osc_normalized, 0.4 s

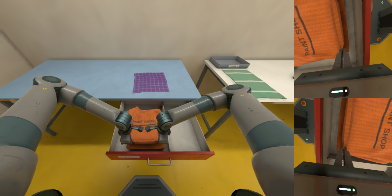R 398 -87 750, 0 0 -100, 100 0 0, 5. L 397 115 751, 0 0 -100, -100 0 0, 5. Base. Head 0 45. Camera 137 0 1424, 71 0 -71, 0 -100 0

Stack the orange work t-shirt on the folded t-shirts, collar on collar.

[-0.081, -0.009, -0.027, 0.000, 0.000, 0.000, 1.00, -0.082, -0.013, -0.029, 0.000, 0.000, 0.000, 1.00, 0.000, 0.000, 0.000, 0.000, 0.000]
